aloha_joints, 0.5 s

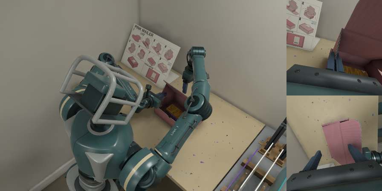R joints 118 1 -112 48 -56 94 -46, 559 -27 262, 1 -1 -100, -100 3 -1, 85. L joints 96 33 -119 127 4 -90 117, 515 111 136, 97 1 -26, 2 -100 4, 2. Torso joints 370. Base. Camera -222 -492 1089, 48 51 -71, 73 -68 1
[1.672, 0.568, -2.079, 2.211, 0.068, -1.565, 2.035, 0.02, 2.065, 0.015, -1.961, 0.833, -0.973, 1.649, -0.794, 0.78, 0.370, 0.000, 0.000, 0.000]

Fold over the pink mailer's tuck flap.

[1.669, 0.566, -2.081, 2.210, 0.060, -1.571, 2.039, 0.00, 2.054, -0.028, -1.956, 0.797, -0.975, 1.646, -0.782, 0.78, 0.370, 0.000, 0.000, 0.000]
